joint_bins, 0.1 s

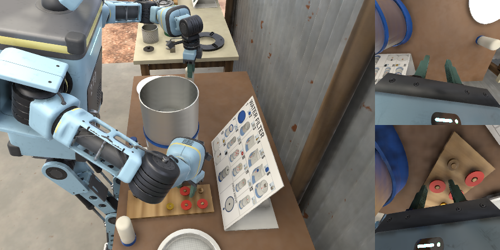R joints 79 31 -112 91 -109 67 24, 374 -188 30, -12 -11 -99, 71 -70 -1, 53. L joints 75 50 -66 113 74 -99 43, 425 247 270, 0 1 -100, 25 97 1, 39. Torso joints 496. Base. Camera 355 -800 962, 3 72 -69, 100 -6 -1

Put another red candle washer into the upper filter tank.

128 128 128 128 128 128 128 123 128 128 128 128 128 128 128 91 128 128 128 128
